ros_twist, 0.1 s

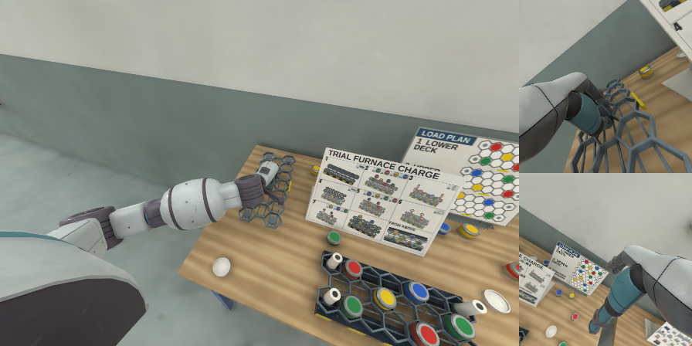R 567 -635 620, 0 0 -100, 100 0 0, 119, tips 21 -14 152, 30 130 154, 6 130 155. L 650 160 75, 39 2 -92, -92 -2 -39, 4, tips 21 -43 153, 32 -68 154, 7 -67 154. Base. Head 20 46. Camera 137 28 675, 65 24 -72, 34 -94 0

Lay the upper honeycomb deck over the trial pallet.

right_twist: {linear: {x: 0.000, y: 0.000, z: 0.000}, angular: {x: 0.00, y: 0.00, z: 0.00}}
right_gripper: {position: 0.119}
right_thumb: {thumb_x: 0.000, thumb_y: 0.000, thumb_z: 0.000}
right_index: {index_x: 0.000, index_y: 0.000, index_z: 0.000}
right_middle: {middle_x: 0.000, middle_y: 0.000, middle_z: 0.000}
left_twist: {linear: {x: -0.016, y: -0.011, z: 0.002}, angular: {x: 0.00, y: 0.00, z: 0.00}}
left_gripper: {position: 0.000}
left_thumb: {thumb_x: 0.000, thumb_y: 0.000, thumb_z: 0.000}
left_index: {index_x: 0.000, index_y: 0.000, index_z: 0.000}
left_middle: {middle_x: 0.000, middle_y: 0.000, middle_z: 0.000}
cmd_vel: {linear: {x: 0.000, y: 0.000}, angular: {z: 0.00}}
head: {pan: 0.00, tilt: 0.00}
